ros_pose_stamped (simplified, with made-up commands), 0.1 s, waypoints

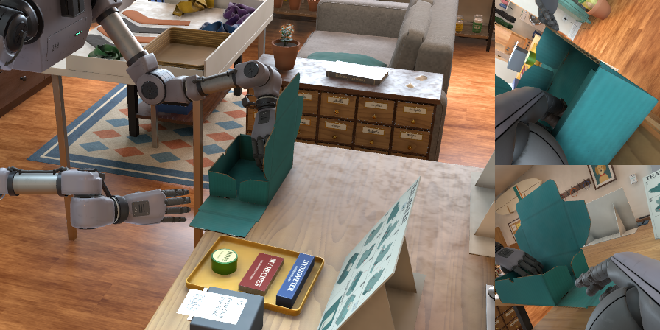R 439 -229 879, 1 88 -47, 96 12 25, 96, tips 15 -13 123, 26 106 124, 5 106 125, -16 106 122, -39 99 105. L 623 103 861, 38 -1 -93, 10 99 3, 73, tips 15 -3 124, 25 -91 124, 5 -91 125, -15 -91 122, -37 -91 108. Base. Camera 1059 -1665 1781, -24 85 -46, 96 29 2
right_pose: {position: {x: 0.4394, y: -0.2288, z: 0.8790}, orientation: {x: -0.518, y: -0.685, z: -0.412, w: 0.305}}
right_gripper: {position: 0.0960}
right_thumb: {thumb_x: 0.0146, thumb_y: -0.0127, thumb_z: 0.1227}
right_index: {index_x: 0.0260, index_y: 0.1058, index_z: 0.1243}
right_middle: {middle_x: 0.0050, middle_y: 0.1063, middle_z: 0.1252}
right_ring: {ring_x: -0.0161, ring_y: 0.1061, ring_z: 0.1218}
right_little: {little_x: -0.0390, little_y: 0.0987, little_z: 0.1049}
left_pose: {position: {x: 0.6231, y: 0.1027, z: 0.8612}, orientation: {x: 0.050, y: 0.980, z: 0.004, w: 0.192}}
left_gripper: {position: 0.0726}
left_thumb: {thumb_x: 0.0145, thumb_y: -0.0031, thumb_z: 0.1242}
left_index: {index_x: 0.0245, index_y: -0.0908, index_z: 0.1243}
left_middle: {middle_x: 0.0050, middle_y: -0.0907, middle_z: 0.1255}
left_ring: {ring_x: -0.0147, ring_y: -0.0906, ring_z: 0.1219}
left_little: {little_x: -0.0372, little_y: -0.0907, little_z: 0.1085}
base: {forward: 0.0000, left: 0.0000, turn_left: 0.000}

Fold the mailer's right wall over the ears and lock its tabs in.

right_pose: {position: {x: 0.4336, y: -0.2329, z: 0.8706}, orientation: {x: -0.533, y: -0.644, z: -0.435, w: 0.335}}
right_thumb: {thumb_x: 0.0147, thumb_y: -0.0128, thumb_z: 0.1227}
right_index: {index_x: 0.0260, index_y: 0.1049, index_z: 0.1246}
right_middle: {middle_x: 0.0050, middle_y: 0.1060, middle_z: 0.1257}
right_ring: {ring_x: -0.0161, ring_y: 0.1053, ring_z: 0.1217}
right_little: {little_x: -0.0402, little_y: 0.1019, little_z: 0.1028}
left_pose: {position: {x: 0.6205, y: 0.1027, z: 0.8497}, orientation: {x: 0.049, y: 0.980, z: 0.017, w: 0.193}}
left_gripper: {position: 0.0735}
left_thumb: {thumb_x: 0.0146, thumb_y: -0.0032, thumb_z: 0.1242}
left_index: {index_x: 0.0244, index_y: -0.0929, index_z: 0.1247}
left_middle: {middle_x: 0.0050, middle_y: -0.0909, middle_z: 0.1255}
left_ring: {ring_x: -0.0145, ring_y: -0.0899, ring_z: 0.1220}
left_little: {little_x: -0.0376, little_y: -0.0906, little_z: 0.1085}
base: {forward: 0.0002, left: 0.0000, turn_left: 0.000}
